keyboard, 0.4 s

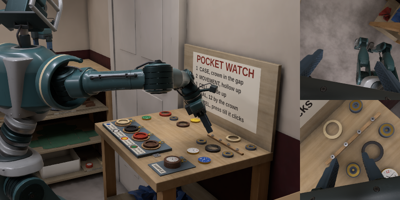R 217 496 1295, 46 89 -4, -8 0 -100, 50. L -498 275 1682, 0 100 0, 70 0 -72, 110. Base. Camera 564, 0 29 96, 100 1 0

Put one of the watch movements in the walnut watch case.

R> d99 f5 s36 q10 j2
